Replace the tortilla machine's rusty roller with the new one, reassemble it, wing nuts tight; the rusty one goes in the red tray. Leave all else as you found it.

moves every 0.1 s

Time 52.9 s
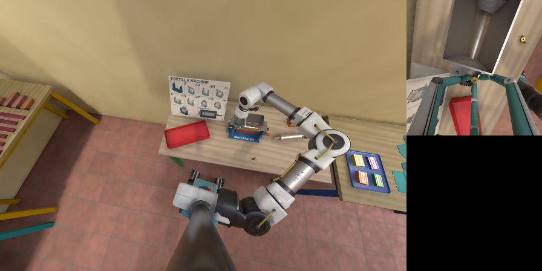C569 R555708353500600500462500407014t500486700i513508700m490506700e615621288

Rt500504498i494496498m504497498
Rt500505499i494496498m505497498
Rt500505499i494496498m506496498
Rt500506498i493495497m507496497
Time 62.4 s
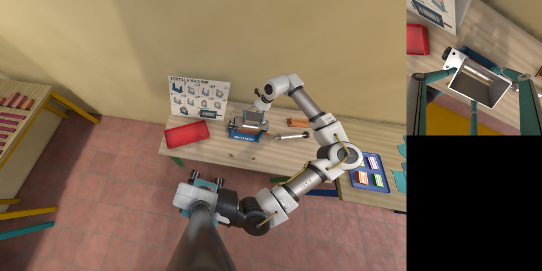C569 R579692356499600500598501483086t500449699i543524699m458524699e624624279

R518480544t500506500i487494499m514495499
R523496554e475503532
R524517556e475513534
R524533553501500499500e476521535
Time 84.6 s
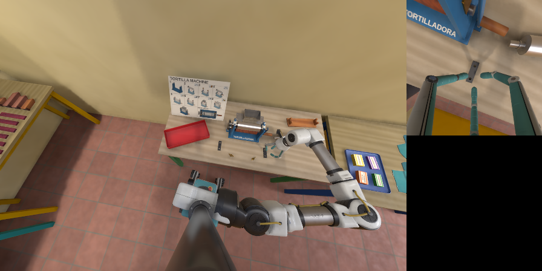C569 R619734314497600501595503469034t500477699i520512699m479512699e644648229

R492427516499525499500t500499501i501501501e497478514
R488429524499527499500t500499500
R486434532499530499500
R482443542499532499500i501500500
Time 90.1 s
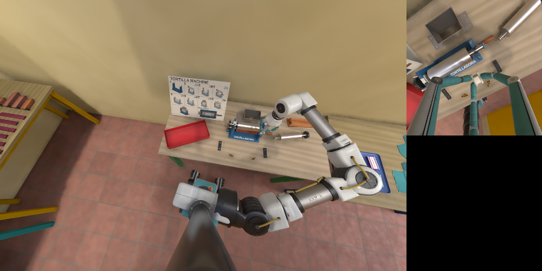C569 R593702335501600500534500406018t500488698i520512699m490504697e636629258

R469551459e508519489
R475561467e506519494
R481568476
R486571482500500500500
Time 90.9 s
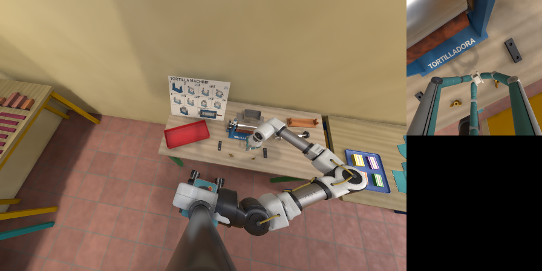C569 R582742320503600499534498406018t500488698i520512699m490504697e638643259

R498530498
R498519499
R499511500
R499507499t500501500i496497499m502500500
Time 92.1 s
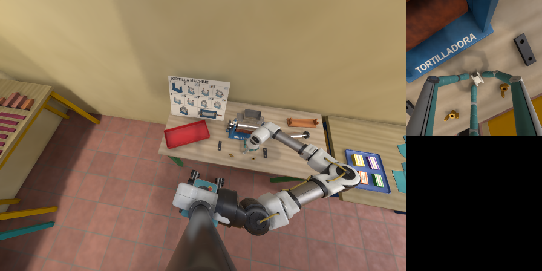C569 R582751320503600499534498406038t500477699i527515700m480510699e638646261

Ri499499500m495504501
Rt500498500i497498499m498502500
hold
hold
hold
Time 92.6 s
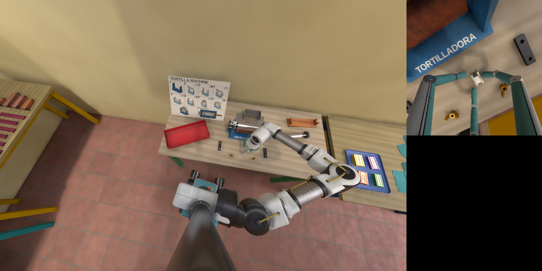C569 R582751320503600499534498406043t500472699i525514699m476514699e638646261

R499492500
R499483500500499500500t500502500i498499500m502499500
R498468500500495500500t500501500m503499500
R497454500500491500500t500506499i493496499m508496498
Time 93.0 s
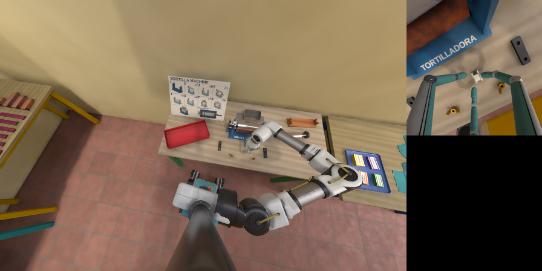C569 R582746320503600499537498407040t500473699i523513699m478513699e638644260

R496443503500486500500t500499500i501500500m501500500
R495437505500482500500t500504499i496498499m505497499e499477492
R493434509500479501500t500500501i501501501m498501501e496475497
R490434513500477501500t500503500i495498500m504498500
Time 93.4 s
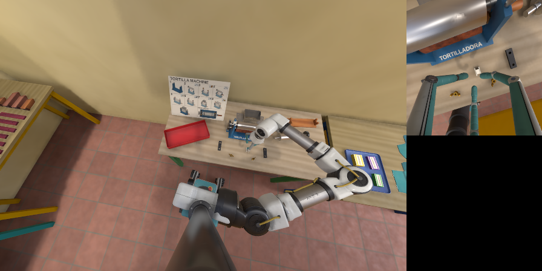C569 R581727322502600500554499416033t500476699i520512699m481511699e638638258

R486436519500476501500t500499501i501501501m497502501
R482440526500474500500
R478446533499473500500
R473453540499472500500
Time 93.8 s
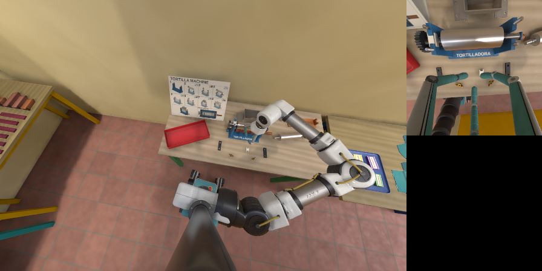C569 R576710329502600501573499431035t500476699i521512699m479512700e634631264

R469463546499472501500i501500500e474484542
R466473551500472501500e470486545
R465484554500474501500
R465494554501476501500
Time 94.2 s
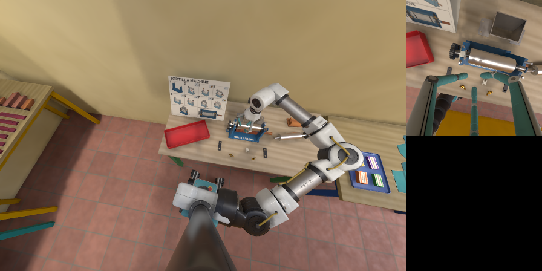C569 R566700347501600500591499459036t500475699i521512699m479513700e625625278

R468511548500476501500
R474525538501477501500
R483534524501483500500
R491535512
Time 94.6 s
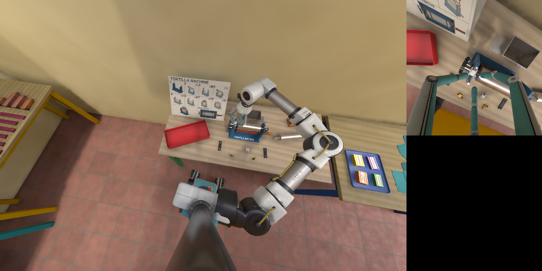C569 R558708358500600500598500481036t500475700i521512699m479513700e616629290

R496530503
R499523500
R499516499
R499510499t500503500i498499500m502498500
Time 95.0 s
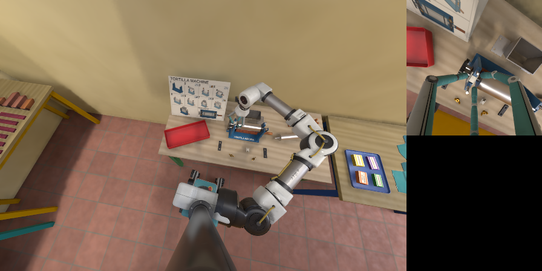C569 R558715359500600500598500483036t500475700i521512699m479513700e616633292

R499505499500500500500t500505500i496498500m504497500
R500503499t500505500i496498500m504497500
R501502499t500505500i496498500m504498500
R501502499t500501500i496497500m501500500
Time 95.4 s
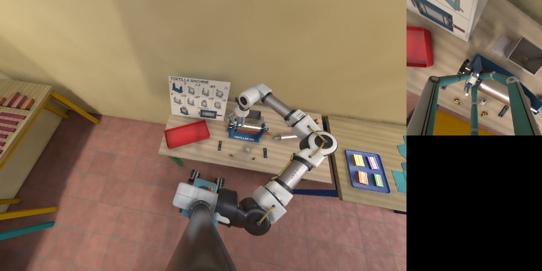C569 R558717359500600500598500483027t500480700i517510700m483510700e616634292

R501502499t500502500i499499500m502499500
R501502499t500506498i495497498m506496498
Rt500511496i491494496m511493496
Rt500513496i491494496m511493496
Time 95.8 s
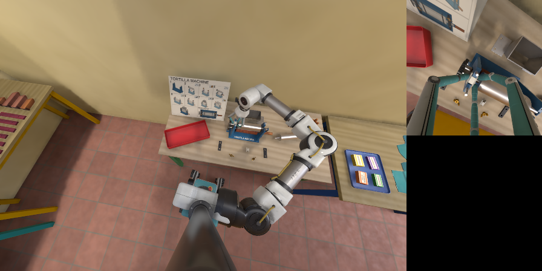C569 R559717359500600500598500483021t500480699i513509698m487509698e617634292

Rm507494497
Rt500511497i496494499m505494498
Ri497493499m504493498
Ri498493499
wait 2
R500493499i498492498m503492498
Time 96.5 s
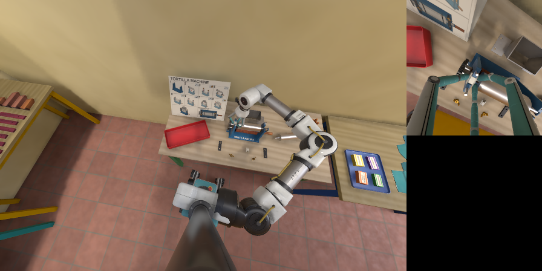C569 R559717359500600500598500483020t500480699i512508698m488508698e617634292

R500486499
R500477499e498488498
R499470499i499493498m502493498
R499466499
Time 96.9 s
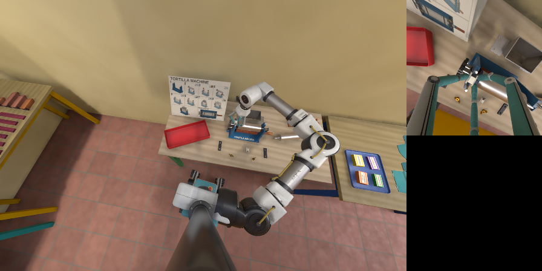C569 R559712358500600500598500483020t500479699i512507698m488508698e617631291

R499465497
R502465484i500493499m502492498
R506468469
R511479451
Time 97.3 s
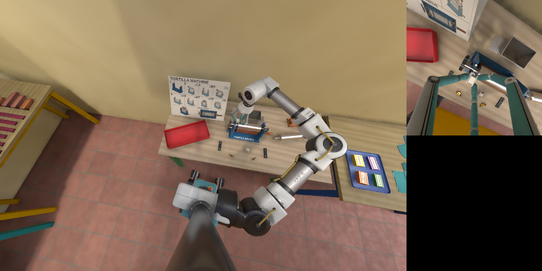C569 R560701355500600500598500483020t500479699i513507698m488508698e618626287

R515495439
R516515435e535508454
R515532438500500500500
R512547447
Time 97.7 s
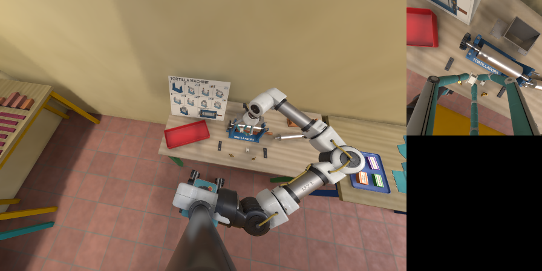C569 R565703337500600501598500483020t500479699i513507698m488508698e628627274

R508558457500500499500
R506566468
R504570477e511528492
R502571484
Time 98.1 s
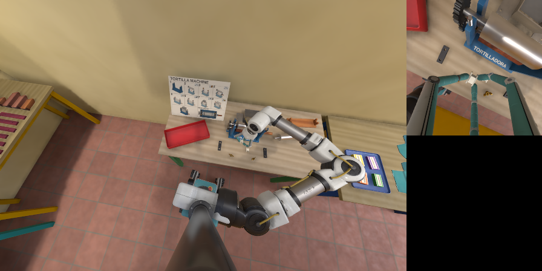C569 R568723325501600501598499483020t500479699i513507698m488508698e634636268

R501569489
R500561492
R499550495t500513496m501492499
R499535497
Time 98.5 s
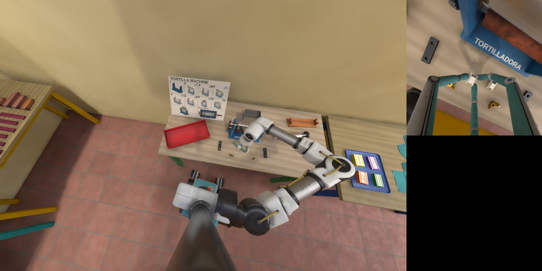C569 R568744322501600501598499483020t500479699i513507698m488508698e634645269

R499523499
R499514499
R499509499t500510497i500495499m501494498
R499505499t500503499i500498500m500498500
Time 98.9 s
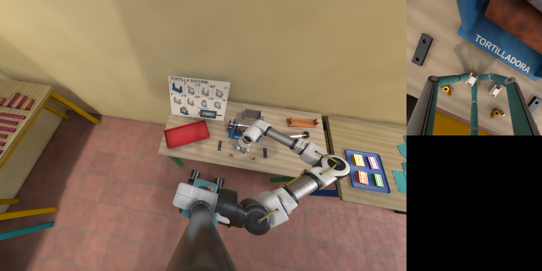C569 R568750322501600501598499483020t500479699i513508698m487508698e634648270

Rt500499500i501500500m499500500
Rt500499500i501501500m499501500
Rt500499500i502501500m498501500
Rt500498500i503501500m497501500
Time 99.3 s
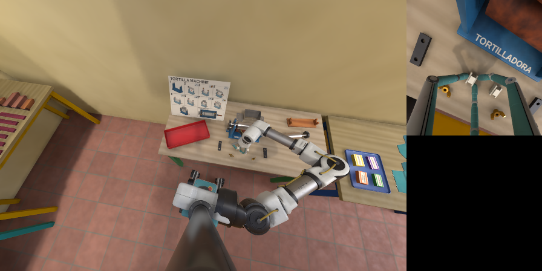C569 R568751322501600501598499483024t500477699i513509698m486509698e634648270

Rt500495500i507503501m493503501
Rt500495500i508504501m492504501
Rt500498500
Ri504502501m496502500
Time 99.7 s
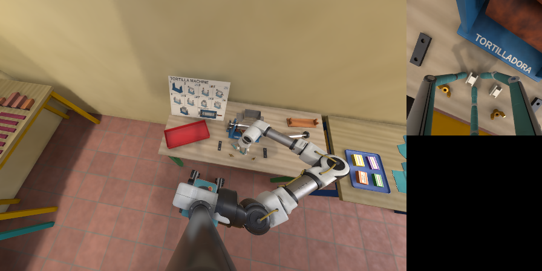C569 R568751322501600501598499483039t500472700i521513699m479513699e634648270

hold
hold
R499493500
R499486500e502493495
R499477500e503489493
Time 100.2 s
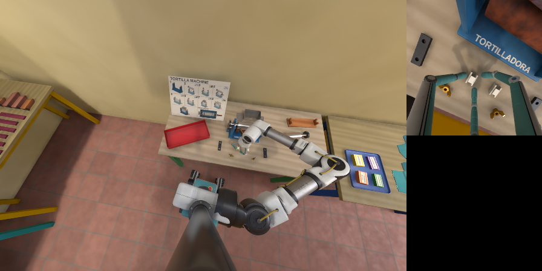C569 R568750322501600501598499483041t500473700i523513700m477514699e634648270

R499470499500502500500t500497500i503502500m497501500e503486492
R499460500500511500500t500492500i508504500m492504500e503484491
R499451501500521500500t500487500i512507500m488507500e503479489
R500445504500529500500t500484500i514508500m486508500
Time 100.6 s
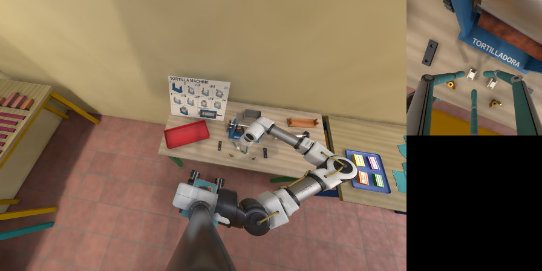C569 R568738322501600501597499474057t500465700i530517700m470517699e634642268

R501444507500533500500t500486500i513508500m487507500
R503449510500535500500t500491500m492505500
R506453515500536500500
R507458517499537500500
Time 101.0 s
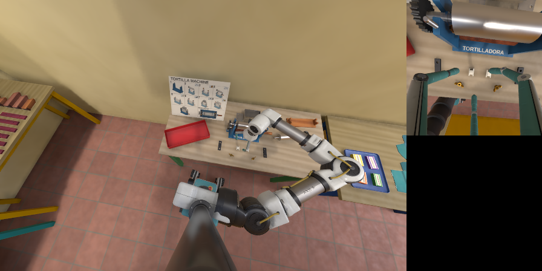C569 R570724326501600501580500441086t500451700i543525700m457525699e634637267

R508462521500537500500e495484502
R510469524500537500500e495486503
R512474528500537500500e494487505
R514479532500537500500
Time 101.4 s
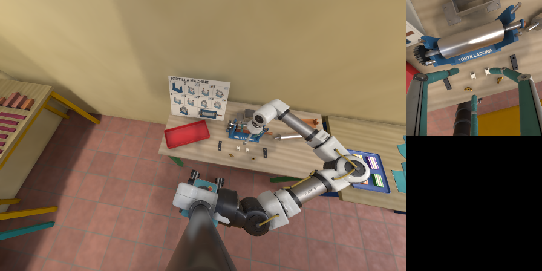C569 R573712333501600500550500413086t500450700i543525700m457525699e632631268

R515484535500536500500
R516491539500536500500
R518498541501535500500
R516508536501534500500
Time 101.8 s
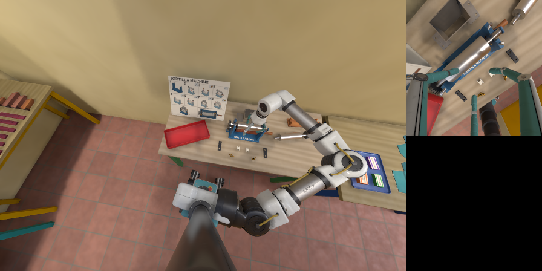C569 R579708344500600499513499401086t500450700i543525700m457525699e629629272

R512516528501532500500
R507521517501523500500
R503522508
R500522503
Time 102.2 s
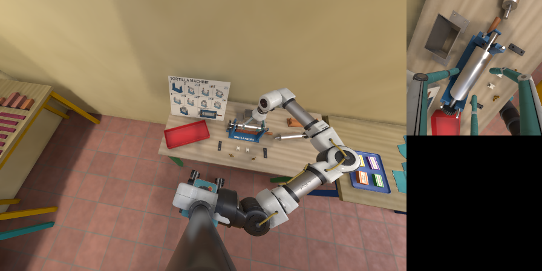C569 R582714352500600500484500401086t500450700i543525700m457525699e628631276

R499521500500502500500e500508503
R499520499
R499519499
R499514499
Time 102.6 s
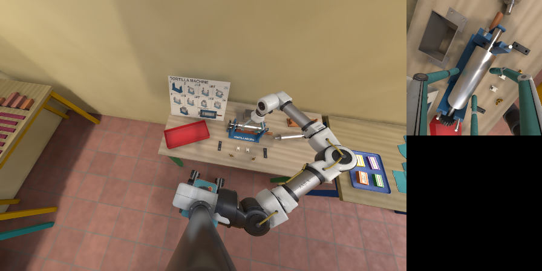C569 R582721352500600499482499402086t500450700i543525700m457525699e628633277

R499509499t500503500i498498500m502498500
R498504500t500508500i493496500m507496500
Rt500512500i490494500m510494500
Rt500512500i490494500m510494500
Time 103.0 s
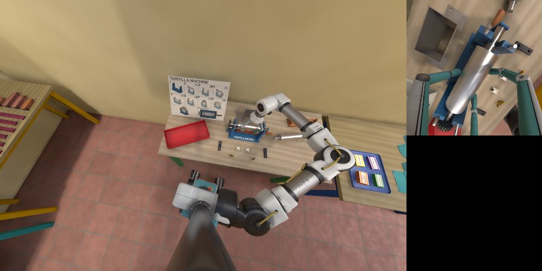C569 R582723352500600500483500402072t500458700i537521700m463521699e628634277

R499499499t500506500i490494500m510494500
Rt500504499i496497499m503497499
Rt500512497i488492497m512492497
Rt500520495i479486493m520486494
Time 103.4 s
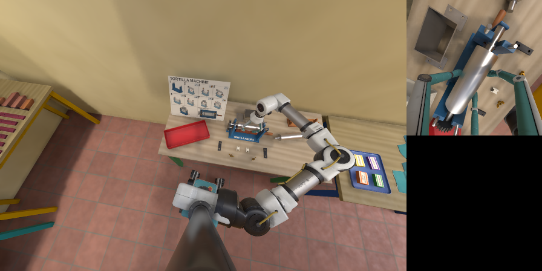C569 R582724352500600500483500402062t500460699i530520699m469520699e628635277

Rt500523495i477484493m524484493
Rt500525495i479483493m521483493
Rm516484494
hold
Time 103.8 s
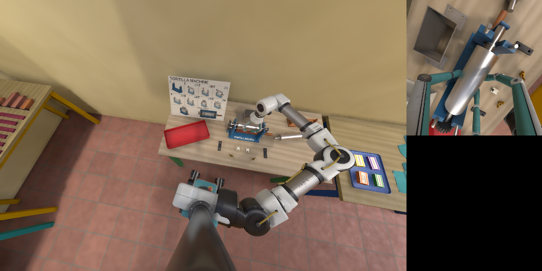C569 R582724351500600499483499402047t500461699i518519697m482519697e627635277

hold
hold
hold
R499494500
hold
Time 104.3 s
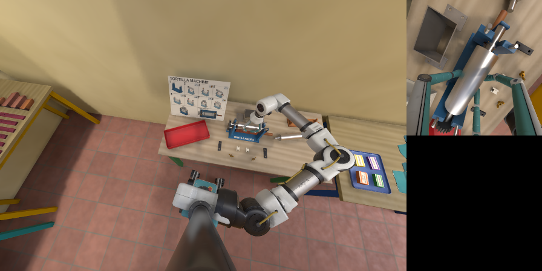C569 R582724351500600499483499402047t500461699i517519697m482519697e627635277

hold
R498495499
hold
hold
R498486499
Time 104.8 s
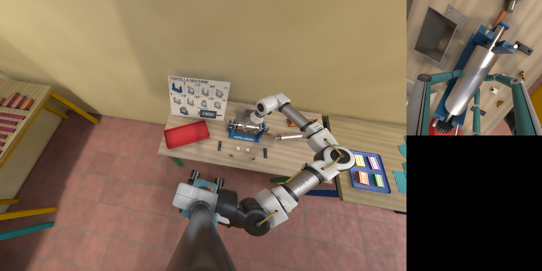C569 R582723351500600499483499402047t500461699i517519697m483519697e627634277

R499476499
R499465499
R498456499
R498452499
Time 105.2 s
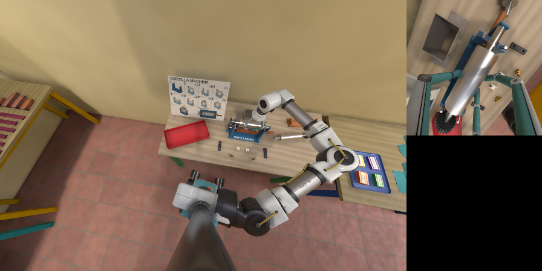C569 R582714351499600500483499402047t500461699i517519697m483519697e627632276

R499452501
R503455510e494484502
R510462521e490485508
R517473536
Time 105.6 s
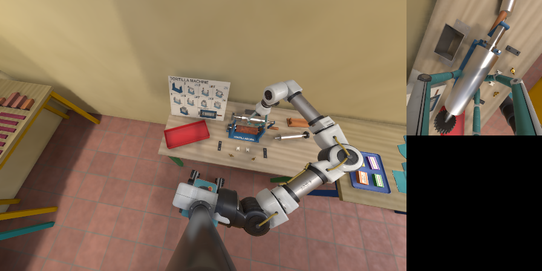C569 R584701356499600499483499402047t500461699i517519697m483519697e626627277

R522486547
R526497554501500499500
R526507555
R525518551
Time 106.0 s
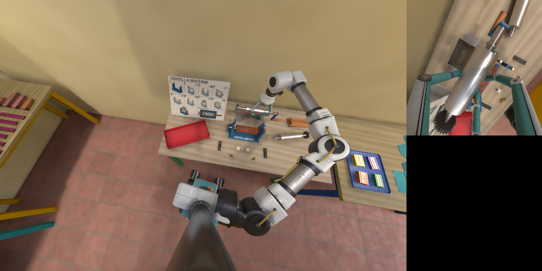C569 R592701372499600499483499402046t500461699i517519697m483518697e619627285

R522528546
R517539535
R511547524
R506547512
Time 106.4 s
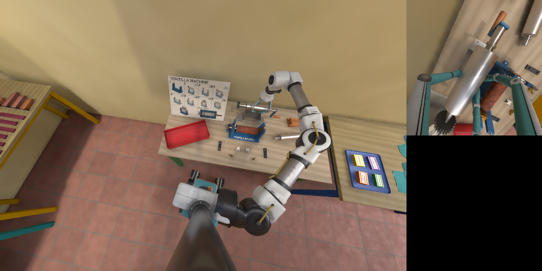C569 R598715383499600499483499402046t500461699i517519697m483518697e613635294

R502543505
R500531501
R498521499
hold
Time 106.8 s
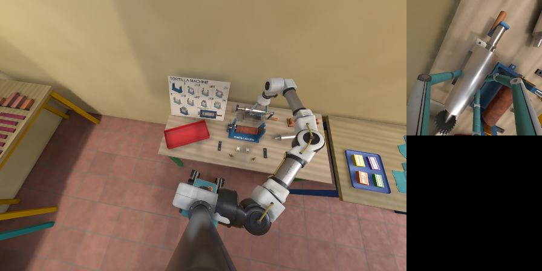C569 R598726384500600500483500402046t500461699i517519697m483518697e612642296

hold
R499498498
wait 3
R498496499
R498497499
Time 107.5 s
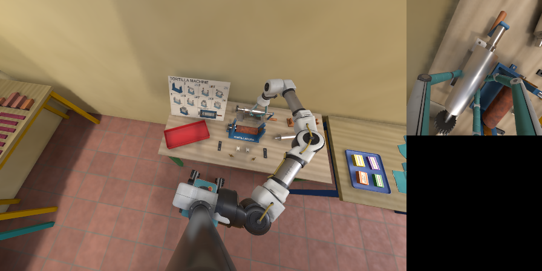C569 R598727384500600500483500402046t500461699i517519697m483518697e613642296

hold
R498497498
hold
hold
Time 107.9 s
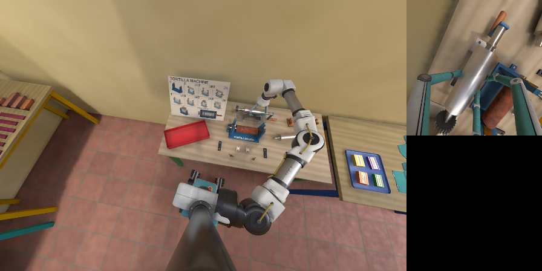C569 R598727384500600500483500402046t500461699i517519697m483518697e613643296

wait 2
R498501499500500499500
R497506498500500498500
R497508498
R497509498i487487495m512487495
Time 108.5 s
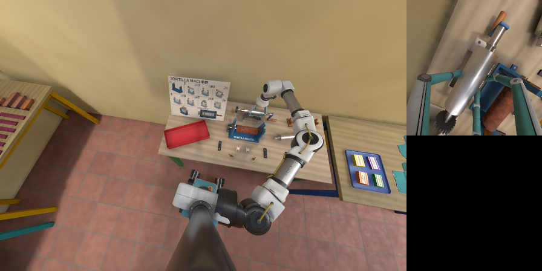C569 R598730384501600499483500402046t500461699i517519697m483518697e612643296

Rt500516497i496492498m504492498
Rt500501500i512501502m488501502
Rt500490500i524508502m477508502
Rt500488500i526508502m475508502
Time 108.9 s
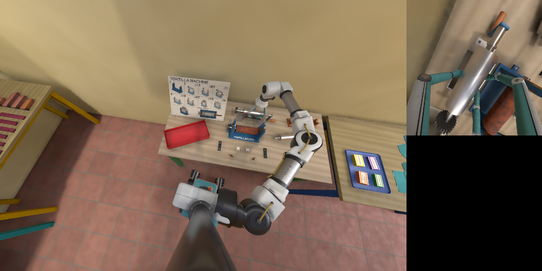C569 R598731384502600500483500402061t500459699i527522699m473522699e612644297

Rt500489500i522505500m478505500
Rt500496500i508500500m492500500
Rt500500501i501498500m499498500
Rt500501500i497498500
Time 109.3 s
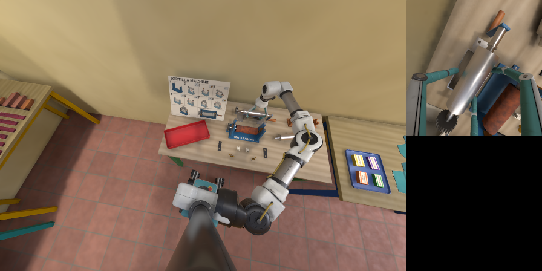C569 R598731384502600500483500402091t500449699i546526699m455526699e613644297

Rt500501500
hold
hold
hold
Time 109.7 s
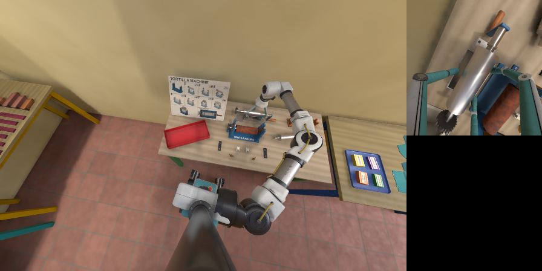C569 R598731384502600500483500402087t500450699i544525699m456525699e613644297

hold
hold
R499490499
R499481499
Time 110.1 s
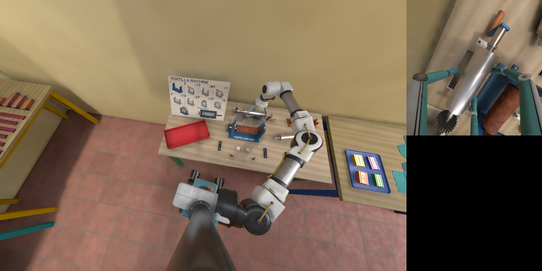C569 R598731384502600500483500402087t500450699i544525699m456525699e613644297

R499470499e498484499
R498462499500498500500t500503500i497499500m503499500e497482500
R499457498500487500500t500508500i493496500m507496500
R500455495500475500500t500512500i489494500m511494500
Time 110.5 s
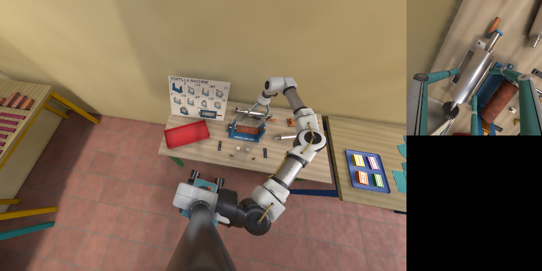C569 R598721384502600500486500401081t500453699i541524699m459524699e613639296

R502457490500466500500t500512500i490494500m510494500
R503459485500461500500t500512500i490494500m510494500
R504464479500460500500t500511500i490494500m510494500
R506468473499459500500t500504499i495497499m505497499
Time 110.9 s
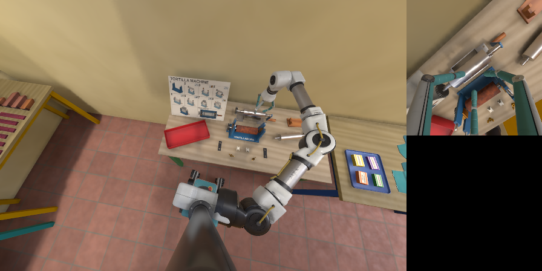C569 R599708381501600501525500403050t500469699i528516699m472516699e616633292

R508474467499459500500t500501500i499500500m501500500
R510478461499459500500t500500501i500500501m500500501
R512484455499459501500t500505499i495497499m505497499
R513488450499459501500t500502500i499499500m501499500
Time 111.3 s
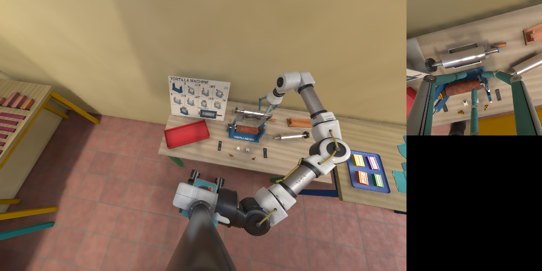C569 R603701370501600501564500423044t500472700i525514699m475515699e623630282

R514495448499459501500t500503500i498499500m502499500e530503454
R514503450500459500500t500499501i501500501m499500501e527505456
R511514459499459500500
R507523470499462500500
